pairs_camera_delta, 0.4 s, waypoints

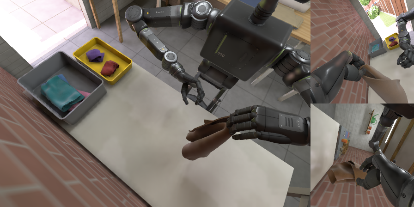R 164 -7 674, -4 98 -17, 98 1 -21, 28, tips 15 25 124, 21 68 125, 4 68 125, -13 69 122, -27 71 109. L 219 56 412, -39 28 88, 86 44 24, 0, tips 16 -45 122, 23 -58 126, 3 -55 124, -12 -51 122, -27 -52 109. Base. Camera 892, 7 -42 -90

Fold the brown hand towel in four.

R: position x=+19 y=+5 z=+1 rotation rx=-7.4 ry=-8.5 rz=-0.5 grip=-1 thumb thumb_x=+0 thumb_y=+1 thumb_z=+0 index index_x=+0 index_y=+0 index_z=+0 middle middle_x=+0 middle_y=-1 middle_z=+0 ring ring_x=+0 ring_y=+0 ring_z=+0 little little_x=+0 little_y=-1 little_z=+0 | L: position x=-2 y=+0 z=-1 rotation rx=-0.3 ry=+2.7 rz=+5.7 thumb thumb_x=+3 thumb_y=-25 thumb_z=-13 index index_x=-3 index_y=+20 index_z=-9 middle middle_x=+1 middle_y=+7 middle_z=-3 ring ring_x=+0 ring_y=-1 ring_z=+0 little little_x=-1 little_y=+0 little_z=+0 | base forward=+0 left=+0 turn_left=+0.0
